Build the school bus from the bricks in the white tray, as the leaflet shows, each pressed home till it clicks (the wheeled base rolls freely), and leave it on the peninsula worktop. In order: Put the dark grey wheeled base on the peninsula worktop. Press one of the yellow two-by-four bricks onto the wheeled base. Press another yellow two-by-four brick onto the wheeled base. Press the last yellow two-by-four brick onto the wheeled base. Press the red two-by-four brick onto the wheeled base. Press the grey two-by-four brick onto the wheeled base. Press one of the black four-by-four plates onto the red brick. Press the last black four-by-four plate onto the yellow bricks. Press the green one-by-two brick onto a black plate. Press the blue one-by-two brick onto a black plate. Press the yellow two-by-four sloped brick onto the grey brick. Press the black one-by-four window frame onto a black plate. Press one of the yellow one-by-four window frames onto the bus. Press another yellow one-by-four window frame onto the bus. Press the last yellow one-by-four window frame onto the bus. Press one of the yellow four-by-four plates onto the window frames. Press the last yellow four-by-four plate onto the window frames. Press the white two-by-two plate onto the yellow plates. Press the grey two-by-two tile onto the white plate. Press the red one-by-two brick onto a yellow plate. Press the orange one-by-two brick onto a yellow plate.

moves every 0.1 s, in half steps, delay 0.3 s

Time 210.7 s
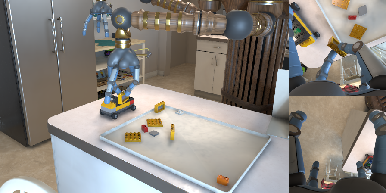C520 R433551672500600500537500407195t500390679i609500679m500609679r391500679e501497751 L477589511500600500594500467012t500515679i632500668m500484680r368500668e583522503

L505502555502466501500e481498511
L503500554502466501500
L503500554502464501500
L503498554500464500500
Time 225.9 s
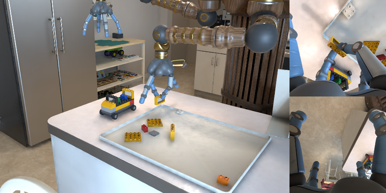C520 R433551672500600500537500407195t500390679i609500679m500609679r391500679e500497751 L517606554500600500577500436012t500514680i638500664m500483680r368500668e602530493

L417478492502498501500
L407496489e433506533
L404504490502498501500e430508538
L406504491501498503500e433508540
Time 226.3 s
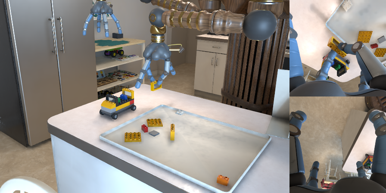C520 R433551672500600500537500407195t500390679i609500679m500609679r391500679e500497751 L510590553500600500577500437012t500514680i638500665m500483680r368500668e597521495

L411506490501498503500e434510543
L420506491499498504500e439508542
L445514493499498504500
L472520496
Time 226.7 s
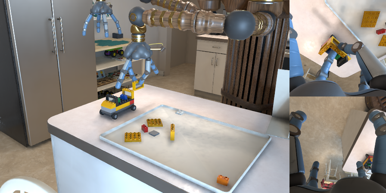C520 R433551672500600500537500407195t500390679i609500679m500609679r391500679e500497751 L488590551500600502578502438012t500514680i638500665m500483680r368500668e583522503

L491514496
hold
L503500499
hold
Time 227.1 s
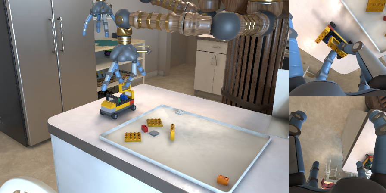C520 R433551672500600500537500407195t500390679i609500679m500609679r391500679e501497751 L476592550499600503579502438012t500514680i638500665m500483680r368500668e574524509

hold
hold
L503512499501498503500
L503526499
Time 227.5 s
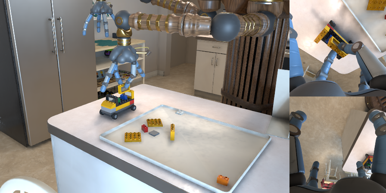C520 R433551672500600500537500407195t500390679i609500679m500609679r391500679e501497751 L475593550498600503579503438012t500514680i638500665m500483680r368500668e574525509

L504534501m499508496r500500499
L503534499
L503528499r501500500e495514504
L502522501
